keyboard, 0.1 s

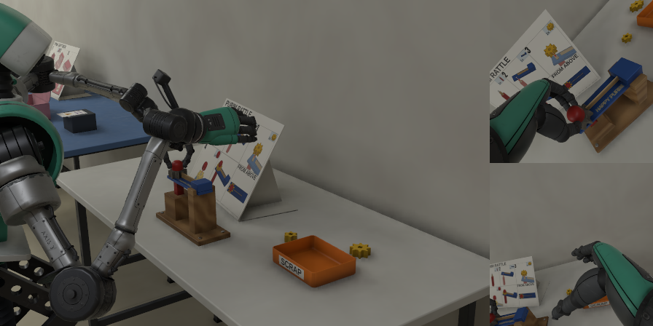R -57 353 1328, -1 51 86, 96 -24 15, 96, tips 15 -12 123, 21 106 124, 4 106 125, -13 107 122, -28 104 102. L -203 553 1732, 0 100 0, -94 0 -35, 24, tips 14 -27 124, 24 -67 125, 6 -65 125, -10 -42 56, -22 -42 51. Base. Camera 1484, -1 31 95, 100 2 0

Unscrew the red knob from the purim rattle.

L> w1 q11 x15
